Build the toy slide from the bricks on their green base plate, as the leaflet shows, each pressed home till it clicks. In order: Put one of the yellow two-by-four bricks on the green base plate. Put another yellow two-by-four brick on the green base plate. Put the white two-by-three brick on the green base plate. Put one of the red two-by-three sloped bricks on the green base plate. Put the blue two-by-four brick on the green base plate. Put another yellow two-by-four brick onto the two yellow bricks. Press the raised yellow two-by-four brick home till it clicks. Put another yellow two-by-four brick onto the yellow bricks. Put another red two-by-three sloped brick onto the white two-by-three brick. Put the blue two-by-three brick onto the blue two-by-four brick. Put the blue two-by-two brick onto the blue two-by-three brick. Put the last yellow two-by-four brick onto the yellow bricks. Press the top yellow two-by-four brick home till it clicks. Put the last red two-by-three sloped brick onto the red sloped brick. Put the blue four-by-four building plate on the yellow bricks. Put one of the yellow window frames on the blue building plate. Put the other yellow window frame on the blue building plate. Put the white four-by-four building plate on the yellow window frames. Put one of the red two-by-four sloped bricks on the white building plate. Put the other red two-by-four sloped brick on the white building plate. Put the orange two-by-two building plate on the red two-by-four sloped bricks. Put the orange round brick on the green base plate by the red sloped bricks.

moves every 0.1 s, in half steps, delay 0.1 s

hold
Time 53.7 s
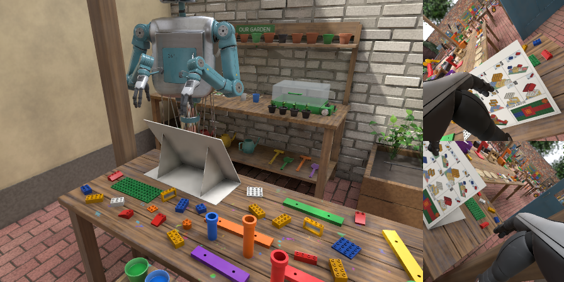C523 R409594601500600500473500404096t515488623i521606624m504606625e376583674 L470595566500600500527500596096t515512623i523394624m506394625e528585625

hold
Li501500500
Li502500500m501500500
Li502500500m502500500
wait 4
L502496499500502500500i501502501
L515478500500510500500t500495501i500509501m500506500
L532462497500522500500t500489501i500514501m500512500
L557468488500530500500t500488501i500512500m500512500
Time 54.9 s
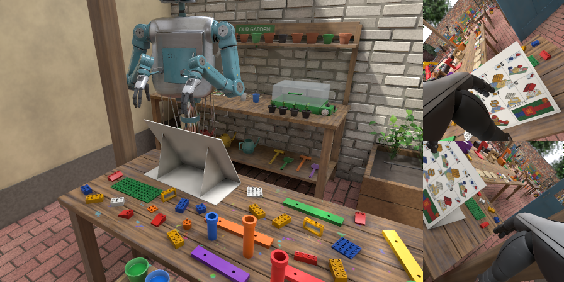C523 R409594601500600500473500404096t515488623i521606624m504606625e376583674 L472592567500600500532500595095t515509624i524401626m506397625e529584624

L578484482500534500500t500487500i500510500m500512500
L594496486500536500500t500488500i500511500m500512500
L602500494500538500500t500488500i500511500m500512500
L604500508500538500500t500488500i500510500m500512500
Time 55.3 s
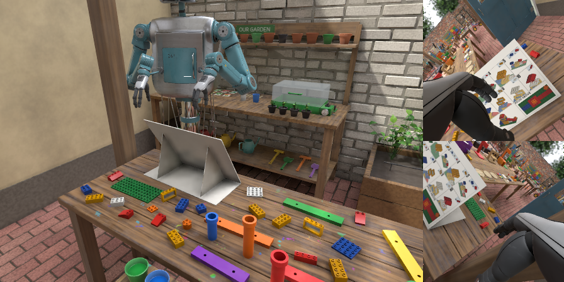C523 R409594601500600500473500404096t515488623i521606624m504606625e376583674 L489589564500600500554500584063t515493624i523416626m506414625e546579624

L604500520502536499500t500495500i500501500m500502500e598450553
L600500530502536499500t501483498i500507499m500507498e584450561
L597500533500536500500t500499500i500502500m500503500e570450563
L595500527500538500500t500494499i500505499m500505499e557454554
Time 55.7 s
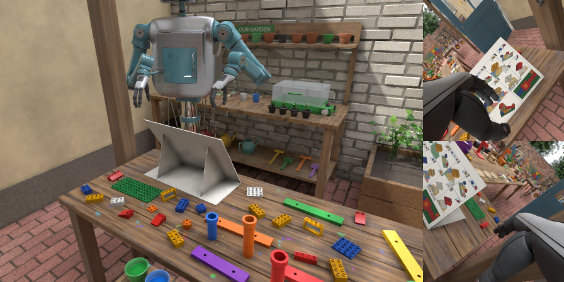C523 R409594601500600500473500404096t515488623i521606624m504606625e376583674 L510589568500600500575500566041t516479624i524424625m506423624e567569634

L595500519500538500500t499505501i500499500m500500501e542460538
L595500510502538499500e532466524
L596500508502538499500
L598500507500538500500t500501500
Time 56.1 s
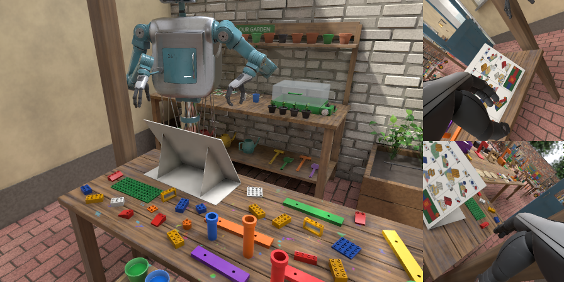C523 R409594601500600500473500404096t515488623i521606624m504606625e376583674 L530589572500600500590500544043t515482625i524425625m506424625e576561643

L598502509499538498500
L596504510501536498500
L596508508501538498500
L596518508499538498500
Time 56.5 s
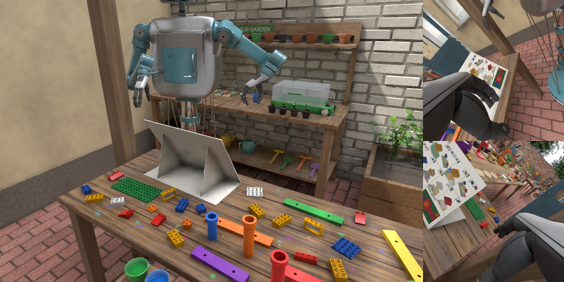C523 R409594601500600500473500404096t515488623i521606624m504606625e376583674 L551589574500600500598501518044t515482625i524424625m506424625e581555644

L591530507500538500500
L581546508501538498500
L568560505501536498500
L545568504501532498500
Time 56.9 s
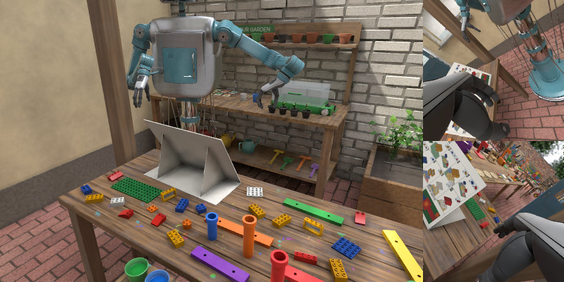C523 R409594601500600500473500404096t515488623i521606624m504606625e376583674 L569597575499600500600501491044t515482625i524424625m506424625e584550639

L523566502499528498500
L509542502499518498500
hold
L500500500
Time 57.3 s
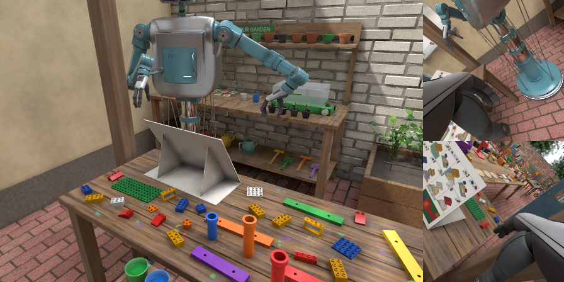C523 R409594601500600500473500404096t515488623i521606624m504606625e376583674 L574607576499600500597501475044t515482625i524424625m506424625e583549633

hold
hold
B501502498
B502508492
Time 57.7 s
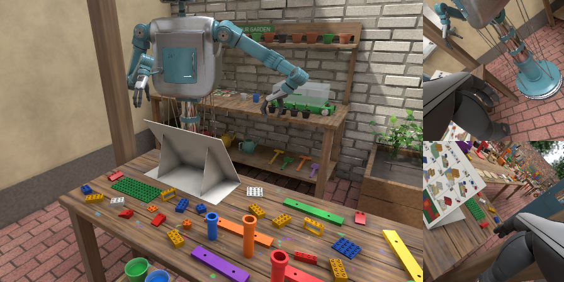C523 R409594601500600500473500404096t515488623i521606624m504606625e376583674 L574607576500600500597500475044t515482625i524424625m506424625e583549633

B505517483
B508527475
L503504497 B510535467
B513543459
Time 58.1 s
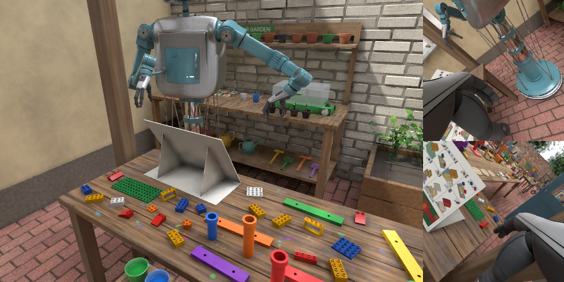C523 R413594600500600500468500405096t515488623i521606624m504606625e382583674 L575607565500600500595500469044t515482625i524424625m506424625e587549624

B515549452
B517555447
B519559443
B521562439
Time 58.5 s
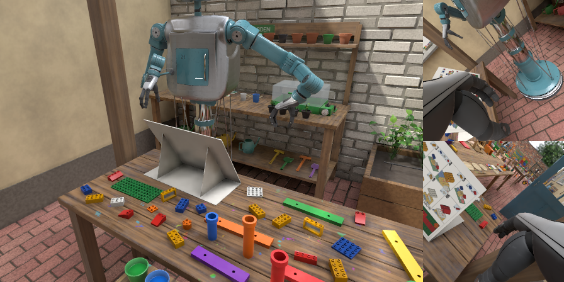C523 R422594595500600500454500411096t515488623i521606624m504606625e402583673 L578607536500600500589500455044t515482625i524424625m506424625e598549595

B521564437
B521565436
B521565437
B521563438
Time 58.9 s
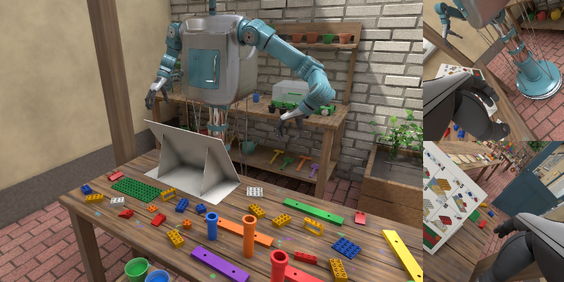C523 R433594586500600500438500422096t515488623i521606624m504606625e428583668 L574607499500600500579500439044t515482625i524424625m506424625e605549553

B520560441
B518556445
B516551451
B514544457
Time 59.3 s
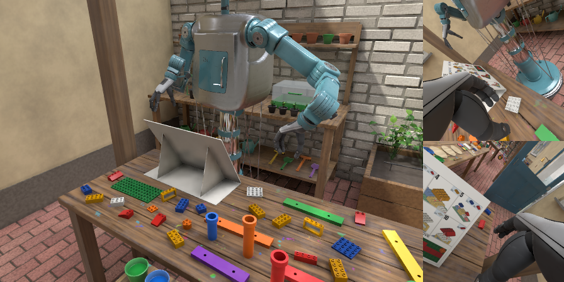C523 R441594577500600500425500434096t515488623i521606624m504606625e451583658 L565607466500600500567500426044t515482625i524424625m506424625e605549513

B511537464
B508529471
B506521479
B504512488
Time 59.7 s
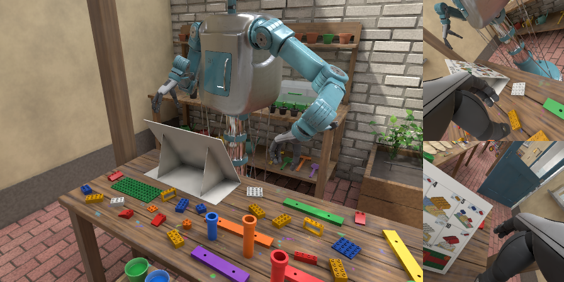C523 R445594571500600500418500442096t515488623i521606624m504606625e464583649 L557607448500600501559500420044t515482625i524424625m506424625e601549488

hold
hold
hold
hold
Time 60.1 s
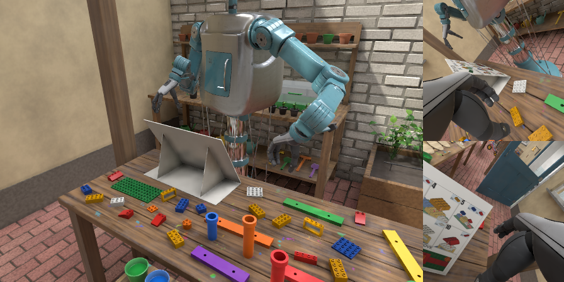C523 R445594570500600500418500443096t515488623i521606624m504606625e466583647 L555607446500600500558500419044t515482625i524424625m506424625e600549484

hold
hold
hold
E501500
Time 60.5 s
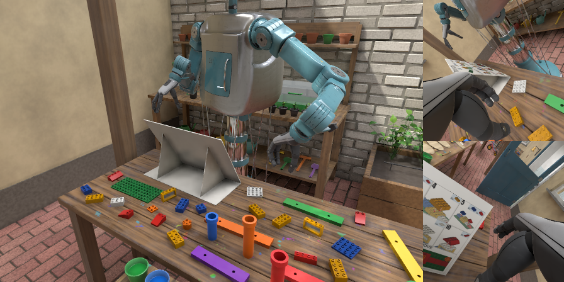C523 R445594570500600500418500443096t515488623i521606624m504606625e466583648 L555607446500600500558500419044t515482625i524424625m506424625e600549484

E514507
E542519
E575534
E598544
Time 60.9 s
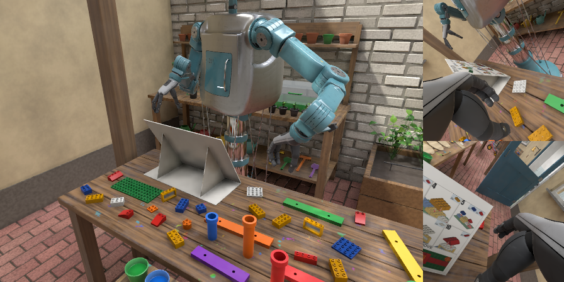C523 R445594570500600500418500443096t515488623i521606624m504606625e466583647 L555607446500600500558500419044t515482625i524424625m506424625e600549484

E603547
E586539
E554524
hold
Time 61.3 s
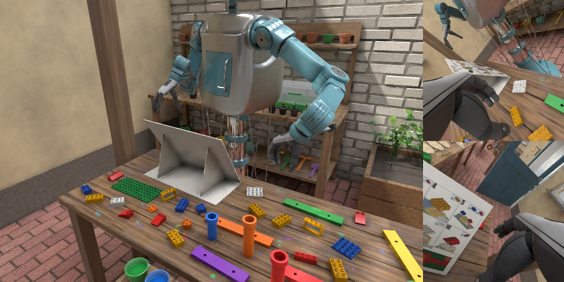C523 R445594570500600500418500443096t515488623i521606624m504606625e466583647 L555607446500600500558500419044t515482625i524424625m506424625e600549484

hold
hold
hold
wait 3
Re527510492
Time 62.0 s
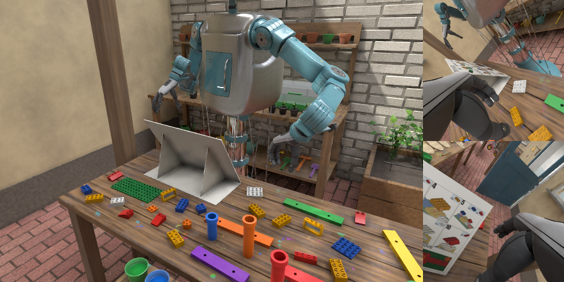C523 R445594570500600500418500443096t515488623i521606624m504606625e466583647 L555607446500600500558500419044t515482625i524424625m506424625e600549484

Re554518483
Re567518478
R501502502e564514481
R501520522e554504518 L501500497
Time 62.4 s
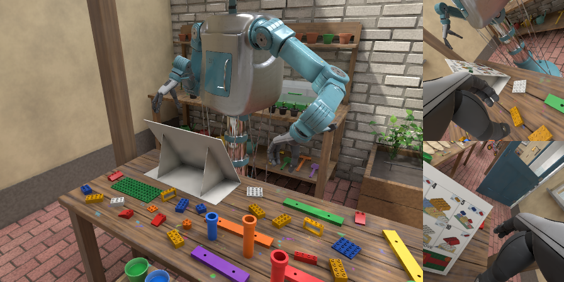C523 R445594570500600500418500443096t515488623i521606624m504606625e475585645 L556607446500600500558500419044t515482625i524424625m506424625e600549484

R501540543500504500500e542492562 L504500494
R500552559 L504500494
R500554565500504500500 L504500494
R500554570500504500500 L506500493
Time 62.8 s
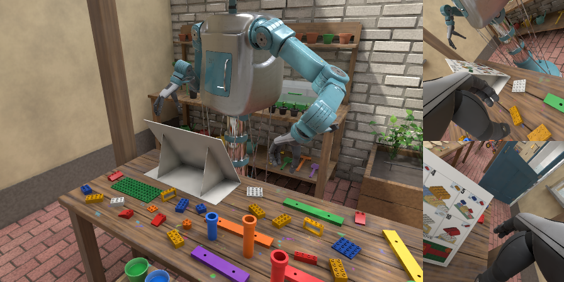C523 R445601578500600500417500445096t515488623i521606624m504606625e484584654 L556607445500600500558500419044t515482625i524424625m506424625e599549483

R500552576501506502500 L505500491
R501550582 L505498491500502500500
R501546587500504500500 L506498493
R498540590500506500500 L503500497
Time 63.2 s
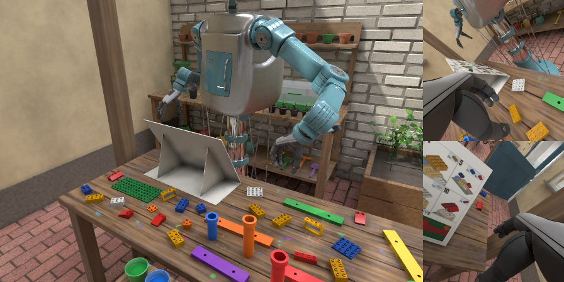C523 R445612594500600500415500447096t515488623i521606624m504606625e491575674 L557607443500600500558501419044t515482625i524424625m506424625e599548482

R496534596500506500500
R496528600500506500500
R495520605500506500500e516410567
R494510607e515406559
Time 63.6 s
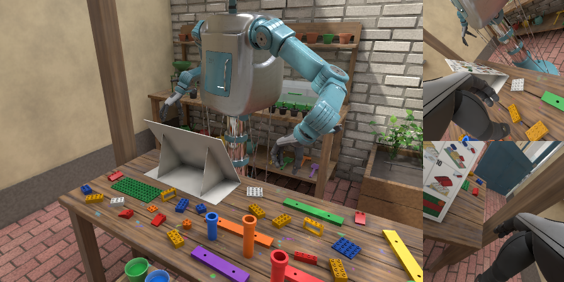C523 R444620613500600500413500451096t515488623i521606624m504606625e496559691 L557607443500600500558501418044t515482625i524424625m506424625e598548482

R494500605500504500500e523410547
R493492595500506500500e547434523
R492488582e593476488
R489482579503504501500e621510458
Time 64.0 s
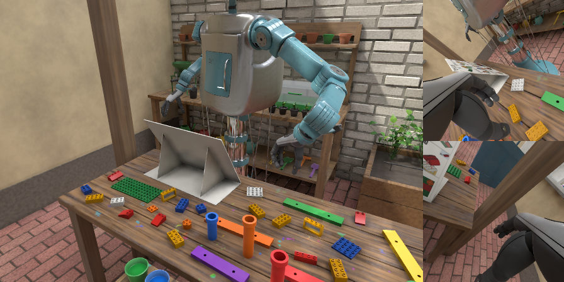C523 R443620635501600499411500454096t515488623i521606624m504606625e501541701 L557607443500600500558500418044t515482625i524424625m506424625e598549482

R487470586503506501500e614518446
R486460593501506502500e586510452
R484452592500504500500e557504466
R482446589500504500500e534502479 L500500500
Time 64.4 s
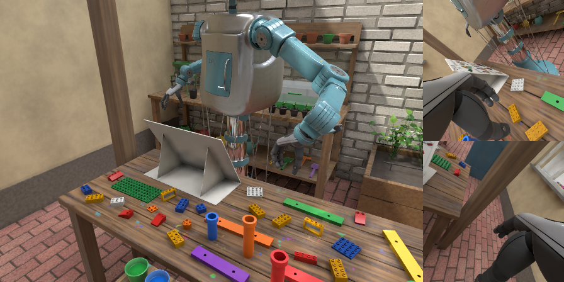C523 R440614653500600500410500457096t515488623i521606624m504606625e523542693 L558607443500600500558501418044t515482625i524424625m506424625e598548482

R481438580500504500500e517502488
R481434576500506500500e505508491
R478432571e497526488
R479430566500504500500e486536489
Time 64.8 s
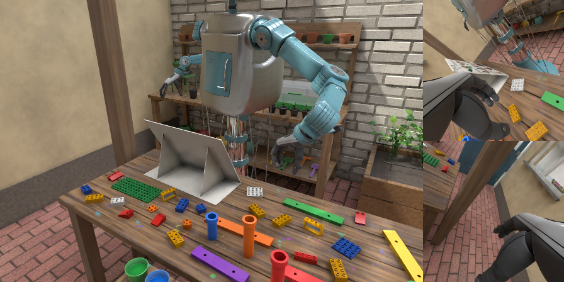C523 R436601671500600499408500460096t515488623i521606624m504606625e527542690 L558607443500600500558501418044t515482625i524424625m506424625e598548482

R478428560502506499500e474542492
R478428555502506499500e464538498
R479430551e454534505
R479432546500504500500e450524511
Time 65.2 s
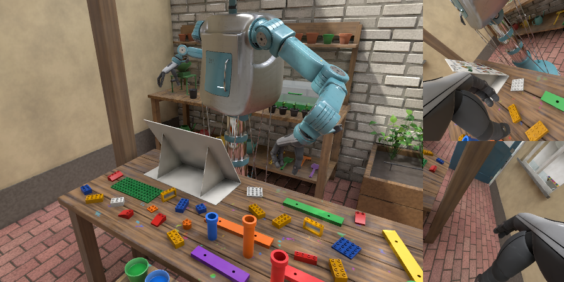C523 R432586684500600500407500463096t515488623i521606624m504606625e523550688 L558607443500600500558500418044t515482625i524424625m506424625e598548482

R479432542500504500500e447522512
R483440536500504500500e447516512
R490464522e466510508
R497488508502502499500
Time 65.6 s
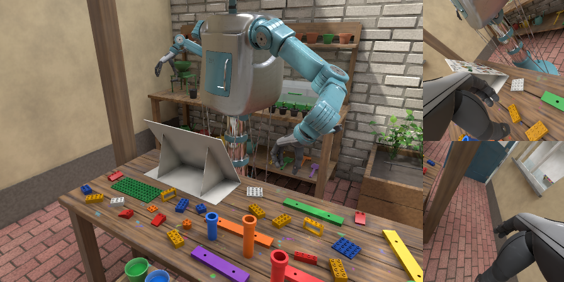C523 R428572692500600499406500466096t515488623i521606624m504606625e512555690 L558607443500600500558500418044t515482625i524424625m506424625e598548482

hold
hold
hold
hold
hold
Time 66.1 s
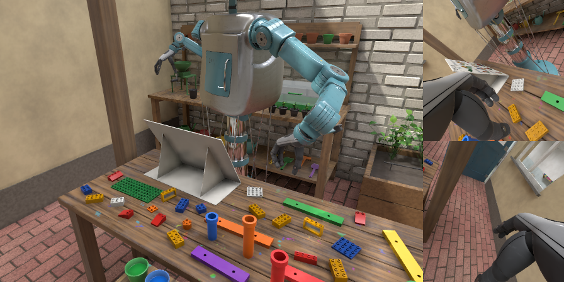C523 R427571693500600500406500467096t515488623i521606624m504606625e510555691 L558607443500600500558500418044t515482625i524424625m506424625e598548482

R500508500e502504499 L500508500e499510503
R498520501e503514501 L500520500e497526503
R498534501e503526501 L500534500e495542504
R499544498e504534498 L499544498499500498500e495550502
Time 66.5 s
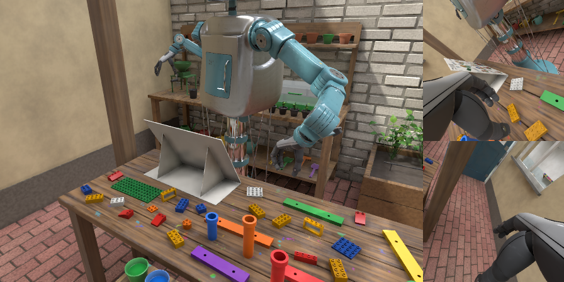C523 R427574694500600500406500466096t515488623i521606624m504606625e510556691 L558610443500600500558500418044t515482625i524424625m506424625e598551482

R499552498e507540495 L497552499e493554503
R500552500e504540494 L500552500e495554502
R501548502e502540495 L500548500e495550502
R500542500e501536497 L500542500e498546501
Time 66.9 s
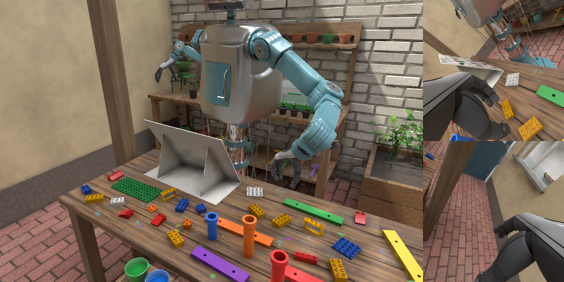C523 R427585693500600500406500467096t515488623i521606624m504606625e511564690 L558621443501600500558500418044t515482625i524424625m506424625e597562483

R499542498e501536497 L500544500e498548501
R500544500e500538496 L500546500e498548501
R500544500e500538496 L500544500e496548502
R500544500e501538493 L500544500e496548502
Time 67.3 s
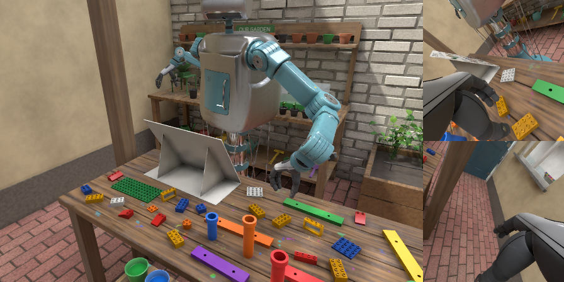C523 R427594693500600500406500466096t515488623i521606624m504606625e512572689 L558630443501600500558500418044t515482625i524424625m506424625e596572483

R500544500e501536493 L500542500e496546502
R500540500e500534496 L500540500e498542501
R500540500e500534496 L500540500e498544501
R500542500e501536493 L500542500e496548502
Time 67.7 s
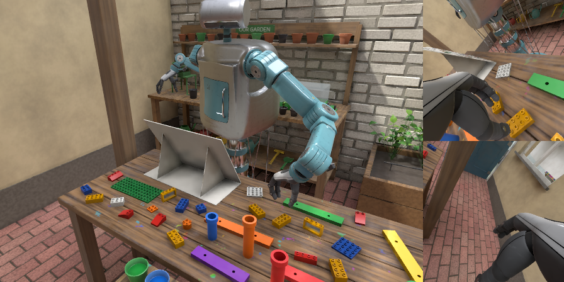C523 R427603693500600500406500466096t515488623i521606624m504606625e512580688 L558639443501600500558500418044t515482625i524424625m506424625e596581483

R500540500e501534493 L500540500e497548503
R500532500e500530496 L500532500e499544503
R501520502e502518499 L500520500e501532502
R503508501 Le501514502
